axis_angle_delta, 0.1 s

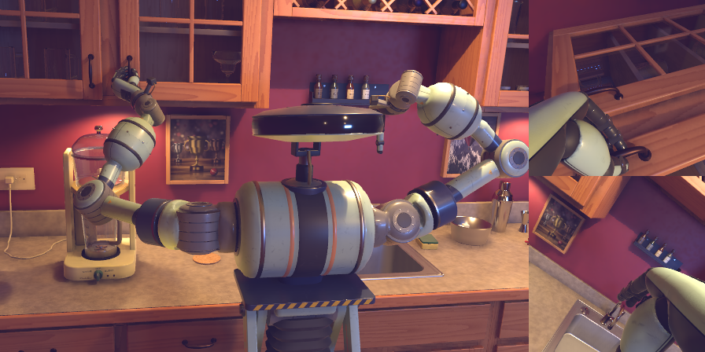R 303 -259 1443, 30 0 -96, 96 0 30, 96, tips 15 -12 123, 21 106 124, 4 106 125, -13 107 122. L 692 395 1576, 88 -18 44, -20 -98 -1, 2, tips 15 -39 124, 21 -58 126, 4 -52 125, -12 -51 122. Camera -1094 326 1709, 95 -20 -25, -19 -98 4

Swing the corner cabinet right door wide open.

right position: 0.0 0.0 0.0
left position: -1.0 -0.1 0.0; rotation: 0.11 0.16 0.98 0.5; gripper: 0.0; thumb: 0.2 -1.0 -0.3; index: -0.1 0.9 -0.3; middle: 0.0 0.3 -0.2; ring: 0.0 0.2 0.0
